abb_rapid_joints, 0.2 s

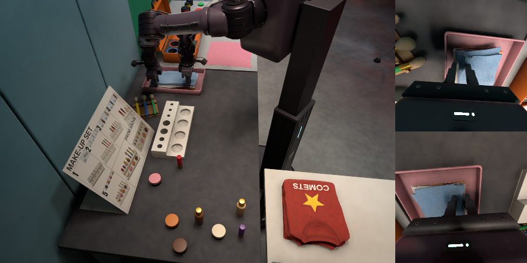R joints 74 -14 -118 56 -61 0 129, 437 105 44, 0 1 -100, -57 82 0, 21. L joints 81 30 -124 65 -39 10 -12, 577 210 44, 12 -17 -98, 56 -80 21, 22. Torso joints 832. Base. Camera -411 930 963, 47 -48 -74, -74 -67 -3
T_ROB_R: MoveAbsJ [73.9,-14.1,-117.7,55.8,-61.4,-0.5,128.8], vmax, fine, tool0;
T_ROB_R: g_MoveTo 21.3;
T_ROB_L: MoveAbsJ [80.7,29.7,-124.1,65.3,-39.4,10.3,-12.3], vmax, fine, tool0;
T_ROB_L: g_MoveTo 21.9;
Set_torso [832.1];
Set_base [0.0,0.0,0.0];

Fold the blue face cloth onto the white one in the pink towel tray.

T_ROB_R: MoveAbsJ [73.9,-14.3,-117.7,55.4,-61.4,-0.3,128.6], vmax, fine, tool0;
T_ROB_R: g_MoveTo 26.3;
T_ROB_L: MoveAbsJ [80.8,29.6,-124.0,65.1,-39.5,10.6,-12.4], vmax, fine, tool0;
T_ROB_L: g_MoveTo 25.9;
Set_base [0.1,-0.1,0.0];
